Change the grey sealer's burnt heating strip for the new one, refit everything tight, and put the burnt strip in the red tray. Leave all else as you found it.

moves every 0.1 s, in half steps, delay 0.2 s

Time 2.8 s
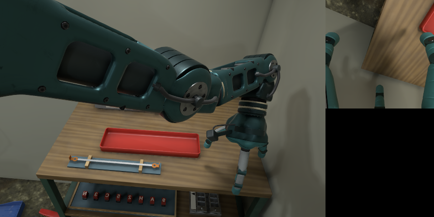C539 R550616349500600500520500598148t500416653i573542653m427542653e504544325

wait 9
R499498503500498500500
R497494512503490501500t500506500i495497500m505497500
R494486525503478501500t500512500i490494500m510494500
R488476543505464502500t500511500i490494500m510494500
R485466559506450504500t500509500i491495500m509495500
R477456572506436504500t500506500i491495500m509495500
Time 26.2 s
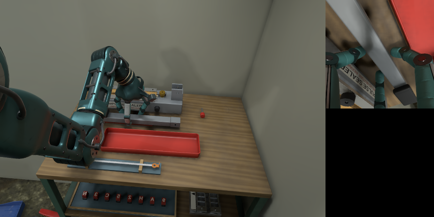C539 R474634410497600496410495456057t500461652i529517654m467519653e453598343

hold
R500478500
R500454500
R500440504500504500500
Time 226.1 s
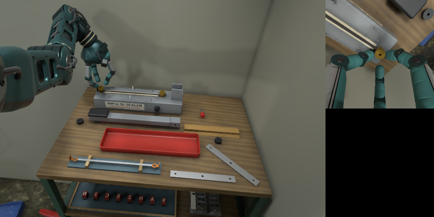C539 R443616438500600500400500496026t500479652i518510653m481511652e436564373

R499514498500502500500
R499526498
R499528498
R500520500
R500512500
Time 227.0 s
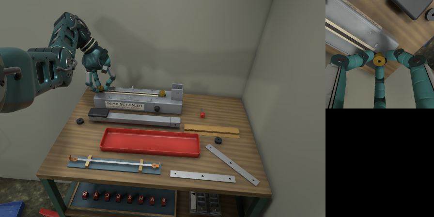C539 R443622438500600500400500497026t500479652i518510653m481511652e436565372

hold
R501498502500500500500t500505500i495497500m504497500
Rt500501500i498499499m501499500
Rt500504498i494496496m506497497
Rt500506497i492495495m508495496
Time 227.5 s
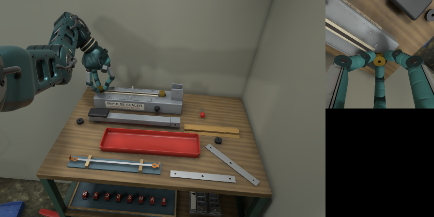C539 R443622438500600499400500497020t500482653i515509654m483510653e436564373

hold
hold
Ri493496497
hold
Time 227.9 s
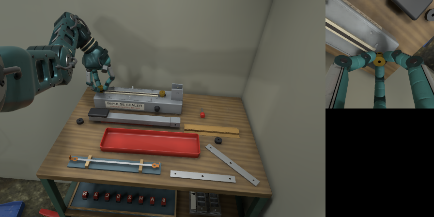C539 R443622438500600499400500497018t500483653i514508652m484509653e436564373

hold
R500496500
R500492500
hold
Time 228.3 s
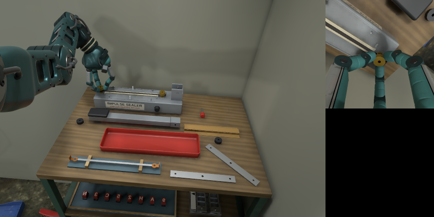C539 R443622438500600499400500497018t500483653i514508653m484509653e436564373

hold
hold
R500484500
R499470498500498500500
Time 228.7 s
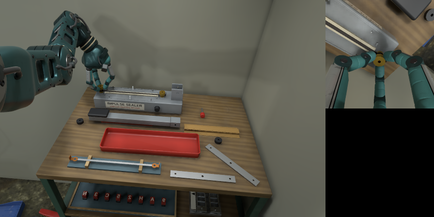C539 R443621438500600499400500497018t500483653i514508653m484509653e436564373

R498466486500494500500
R496474471500488500500
R492488453500478500500
R489500437500470500500
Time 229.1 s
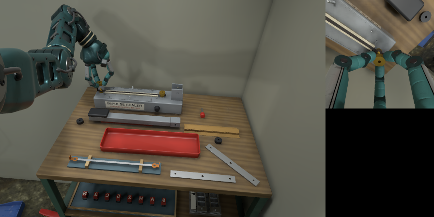C539 R443615436500600500400500494018t500483653i514508653m484509653e436566372

R489508426500466500500
R489510422498466501500
R490514423498466501500
R490520425500466500500
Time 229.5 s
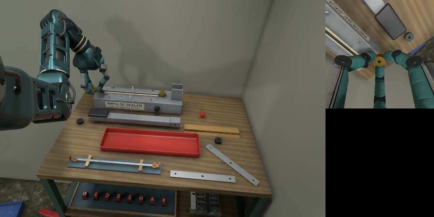C539 R441615423500600500404500473018t500483653i514508653m484509653e435582361

R490526425500464500500
R491532423500464500500
R491542423498466501500
R492554424498466501500
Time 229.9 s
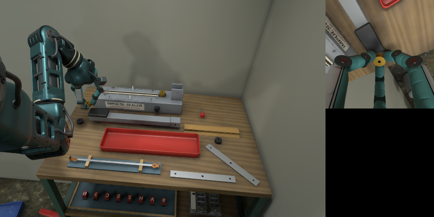C539 R438620407500600500414500450018t500483653i514508653m484509653e436595345

R493560435500470500500
R495560445500476500500
R496550467498484501500
R498538486
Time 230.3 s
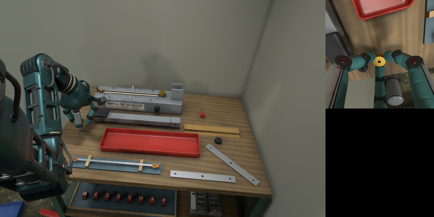C539 R437631392500600500427500431018t500483653i514508653m484509653e439605327

R501520497
R500508500
hold
hold
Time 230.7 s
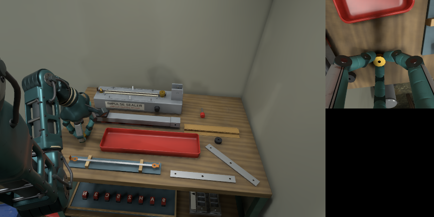C539 R436638389500600499431499428018t500483653i514508653m484509653e441608319

Rt500504498i496497498m505496497
Rt500501499i498499499m502499499
Rt500499500i501500500m499500500
Rt500499500i501501500m499501500
Rt500498500i502501500m498501500
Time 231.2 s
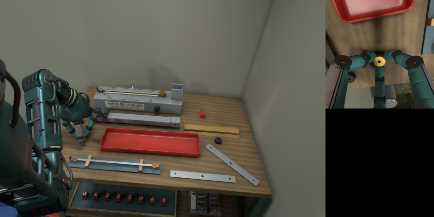C539 R436638389500600499431499428019t500483652i515508653m484509653e441608319

Rt500498500i502501500m498501500
Rt500495500i505503500m496502500
Rt500496500i504502500m497502500
Rm498501500
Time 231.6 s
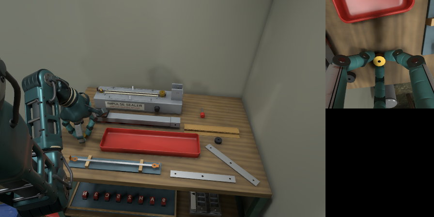C539 R436638389500600499431499428023t500480653i517510653m482510653e441608319

hold
hold
hold
R500476500
R503454503
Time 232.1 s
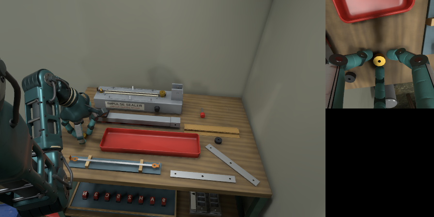C539 R436638389500600499431499428031t500476653i520512653m479512653e441608319

R513444514502504499500
R527448525500510500500
R548452544500520500500
R566456558499526498500
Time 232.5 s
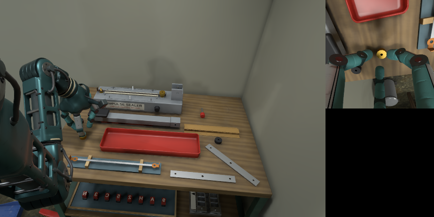C539 R438629391500600500430500429031t500476653i520512653m479512653e440607323

R575460565499528498500
R579462568500530500500
R582464566500530500500
R583466563502530499500
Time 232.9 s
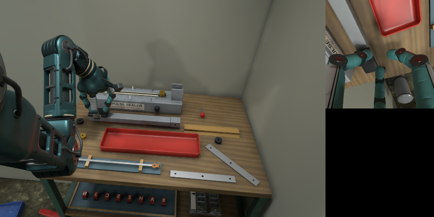C539 R452620403500600499418500443031t500476653i520512653m479512653e442601337

R587472562502530499500
R591476560502530499500
R592478557501530497500
R591480556501530497500
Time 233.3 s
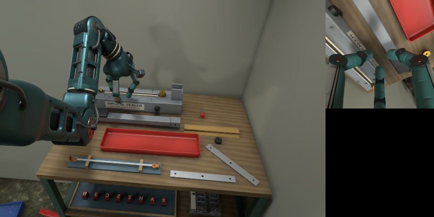C539 R470613416499600499407499463031t500476653i520512653m479512653e449591352

R595484554502530499500
R594488552502528499500
R583494544500524500500
R570500534500522500500
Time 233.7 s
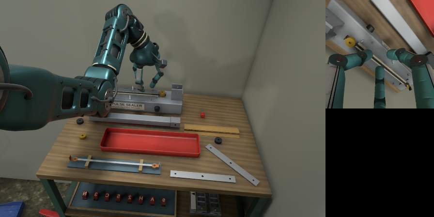C539 R490610427500600499401500484031t500476653i520512653m479512653e459579363

R545514521502514499500
R522522510502506499500
R506518504
hold
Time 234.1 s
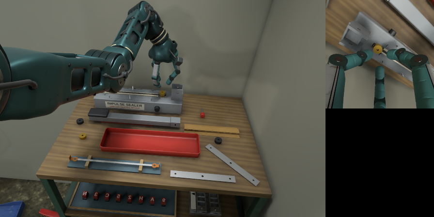C539 R503611433500600499400500497031t500476653i520512653m479512653e468565370

hold
hold
R500504500t500503500i497498500m503498500
R500508500t500505500i495497500m505497500
R500508500t500505500
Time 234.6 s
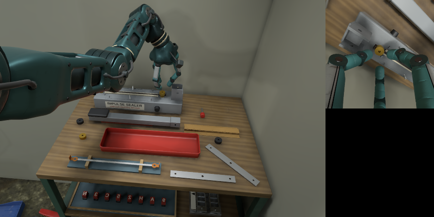C539 R503612434500600500400500497031t500476653i520512653m479512653e468565370

R500508500t500505500i495497500m505497500
R500508500t500505500i495497500m505497500
R500508500t500505500i495497500m505497500
R500506500t500505500i494497500m505497500
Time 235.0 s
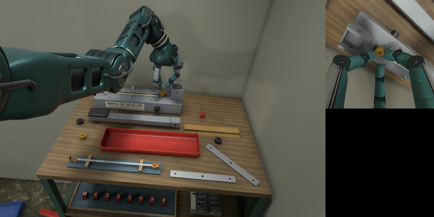C539 R503614434500600500400500497020t500482653i515509653m484509653e468565370

R500506500t500505500i494497500m505497500
R500506500502500499500t500505500i494497499m506497499
R500506500t500505500i494497499m506497499
R500506500t500505499
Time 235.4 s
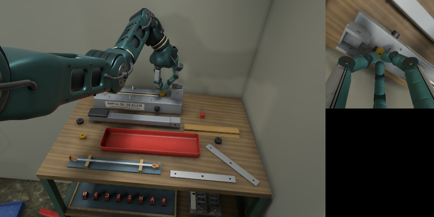C539 R503616434500600500400500497006t500488653i509505653m490506653e468565370

R500506500t500503499i495497498m504498498
R500506500t500505497i493496496m507496496
R500504500
R500504500t500505498
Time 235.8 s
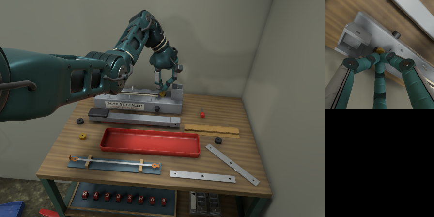C539 R503617434500600500400500497000t500492653i507504654m493504653e468566370

R500506500
R500524500
R500540500500492500500
R498536501500452500500t500504498
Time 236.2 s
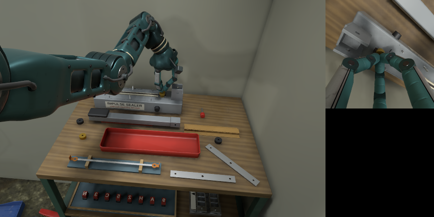C539 R503618434500600500400500497000t500492653i506504653m493504653e468566370

R497536499498406501500t500506496i491495495m509495495
R497536499496382500500t500506497
R500532500496384500500
R502510499497424499500
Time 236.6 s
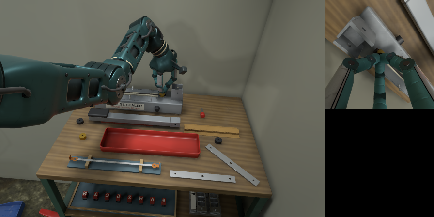C539 R503619434501600502406501465000t500492652i506503652m494504652e468573365

R501492497498476501500
R500488500498542501500
R498488501500594500500
R497494499500618500500
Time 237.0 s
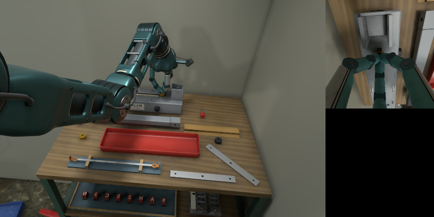C539 R503619434501600500438500422000t500492653i506504653m494504653e470579360

R500500500502616499500
R501520502501574497500
R501540502499522498500
R500534500500456500500
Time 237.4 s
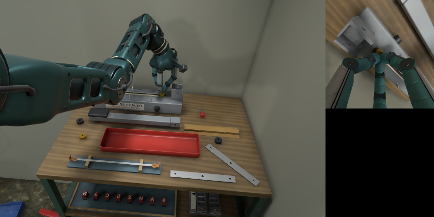C539 R503618434500600500401500484000t500492653i506504653m494504653e468569368

R500536500499406503500
R500536500496380502500
R500530500496382500500
R500512500497422499500
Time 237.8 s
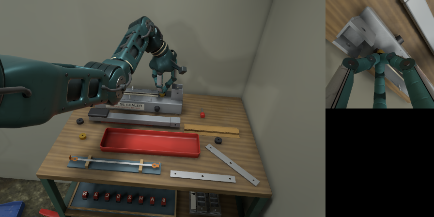C539 R503619434501600502406501465000t500493652i506503652m494504652e468573366

R502492499498476501500
R502488499498542501500
R500488500500592500500
R496494500502616499500
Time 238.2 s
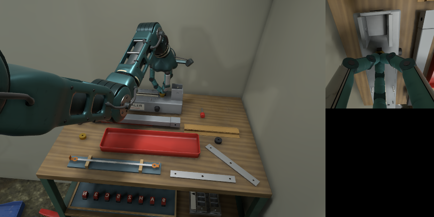C539 R503619434500600500437500422000t500492653i506504653m494504653e470579360

R498500501502614499500
R501522502502576499500
R502540504501522497500
R500534500500456500500
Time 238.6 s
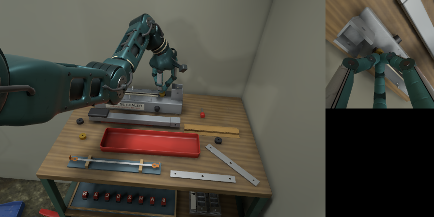C539 R503618433500600500401500484000t500492653i506504653m494504653e468569368

R499534498498404501500
R499536498496378502500
R499530498496382500500
R501512497497424499500
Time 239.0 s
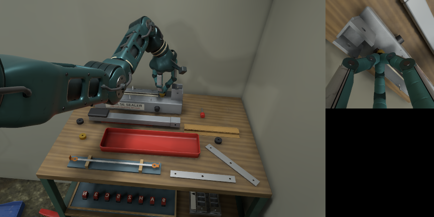C539 R503619434501600502406501466000t500493652i506503652m494504652e468573366

R502492499498476501500
R502488499499540503500
R500488500501592502500
R497494499502618499500
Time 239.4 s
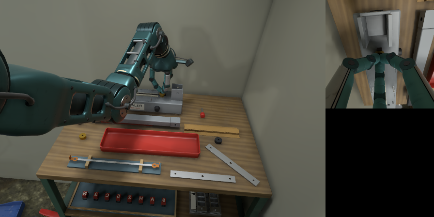C539 R503619434501600500437500422000t500492653i506504653m494504653e470579360

R498500501501614497500
R502522504501574497500
R502540504500522500500
R500534500500456500500
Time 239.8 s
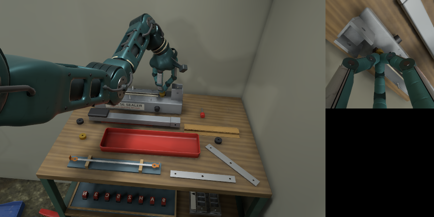C539 R503618433500600500401500484000t500492653i506504653m494504653e468569368

R497536499498404501500
R499536498496380500500
R499530498496382500500
R501512497498422501500
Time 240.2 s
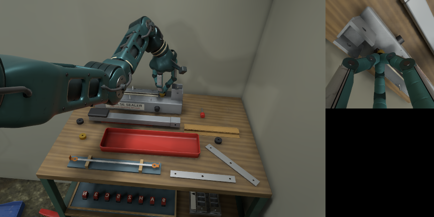C539 R503619434501600502406502465000t500493652i506503652m494504652e468573366

R501492497498476501500
R499488498498542501500
R498488501501592502500
R498494501502618499500
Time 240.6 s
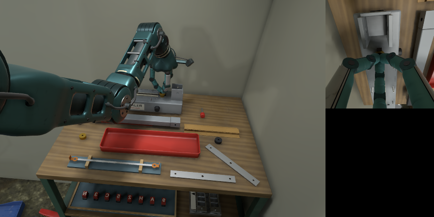C539 R503619434501600500437500422000t500492653i506504653m494504653e470579360

R499500503502614499500
R501522502501574497500
R503542501499520498500
R500534500500456500500
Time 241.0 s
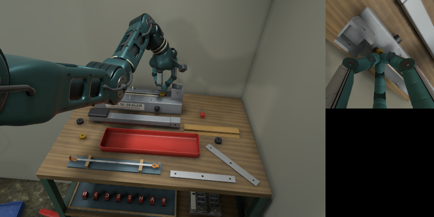C539 R503618434500600500401500485000t500492653i506504653m494504653e468569368

R499534498499406503500
R500536500496380502500
R500530500496382500500
R502512499497422499500
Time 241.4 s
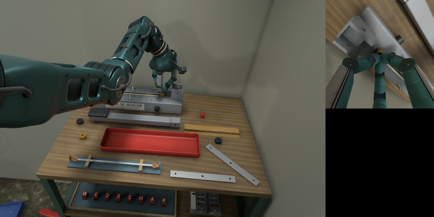C539 R503619434501600502406501466000t500493652i506503652m494504652e468573366

R502492499498476501500
R500488500498542501500
R498488501501592502500
R497494499502616499500
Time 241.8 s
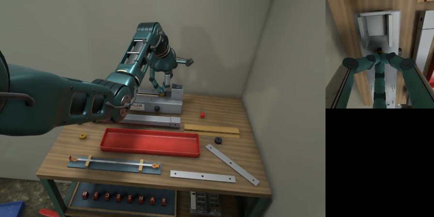C539 R503619434500600500437500422000t500492653i506504653m494504653e470579360

R500496500501614497500
R501498502501576497500
R502500504
hold
